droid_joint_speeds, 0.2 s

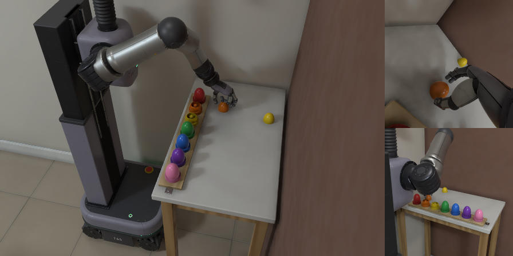R joints 125 -7 42 109 -111 -46 125, 454 86 852, 0 0 -100, 100 -1 0, 48, tips 13 10 104, 20 70 105, 5 71 105, -8 34 55. Torso joints 740. Base. Camera 582 -1024 1796, -16 70 -70, 97 23 0

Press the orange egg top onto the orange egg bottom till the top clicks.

[-0.08, -0.04, -0.05, -0.03, -0.09, 0.01, 0.08, 0.59, 0.000, 0.029, 0.000, 0.000, -0.044, 0.000, 0.000, -0.042, 0.000, -0.005, 0.000, 0.005, 0.000, 0.000, 0.000, 0.00]
